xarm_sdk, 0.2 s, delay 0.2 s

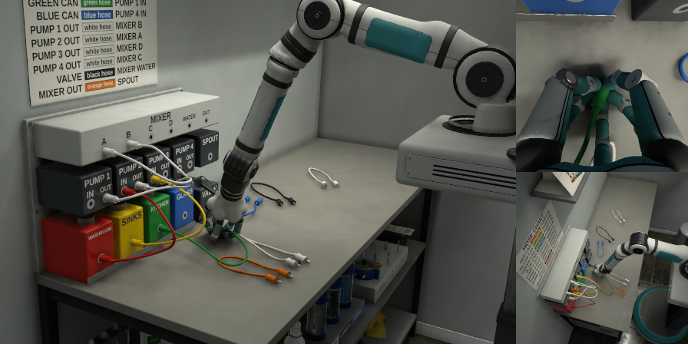R 689 -14 14, 40 -24 -88, -78 -59 -19, 11, tips 0 -16 143, 17 -5 144, 7 11 142, -6 10 141, -12 -6 142. Base. Camera -118 1256 641, 46 -84 -29, -87 -49 3
arm.set_servo_cartesian([689.5, -14.1, 13.5, -167.8, -25.3, -58.2])
arm.set_gripper_position(61)
arm.move_thumb(0.0, -15.7, 143.4)
arm.move_index(16.8, -5.5, 144.3)
arm.move_middle(7.4, 10.8, 142.1)
arm.move_ring(-6.4, 10.3, 141.4)
arm.move_little(-12.2, -6.3, 141.9)
base.move(0.0, 0.0, 0.0)

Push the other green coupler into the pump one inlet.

arm.set_servo_cartesian([688.1, -12.5, 14.4, -166.1, -29.1, -59.1])
arm.set_gripper_position(0)
arm.move_thumb(0.0, -2.3, 136.5)
arm.move_index(-5.2, 1.6, 130.4)
arm.move_middle(-2.6, -4.1, 131.4)
arm.move_ring(2.6, -3.6, 131.7)
arm.move_little(5.0, 2.0, 131.1)
base.move(0.1, -0.1, 0.0)
